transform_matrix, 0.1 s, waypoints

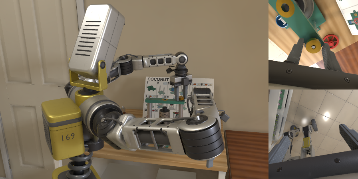R 330 -270 214, 0 0 -100, -7 -100 0, 110. L 592 206 234, 1 -1 -100, 100 1 1, 41. Base. Camera -223 -931 720, 41 86 -30, 90 -44 -3
right matrix: 0.997 -0.074 0.000 0.330 -0.074 -0.997 0.001 -0.270 0.000 -0.001 -1.000 0.214; gripper: 0.110
left matrix: -0.014 1.000 0.010 0.592 1.000 0.014 -0.007 0.206 -0.007 0.010 -1.000 0.234; gripper: 0.041
base: 0.000 0.000 0.000

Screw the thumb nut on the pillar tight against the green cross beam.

right matrix: 0.998 -0.068 0.000 0.329 -0.068 -0.998 -0.005 -0.270 0.001 0.005 -1.000 0.214
left matrix: -0.789 0.614 0.014 0.592 0.614 0.790 -0.003 0.206 -0.013 0.006 -1.000 0.235
base: 0.000 0.000 0.001
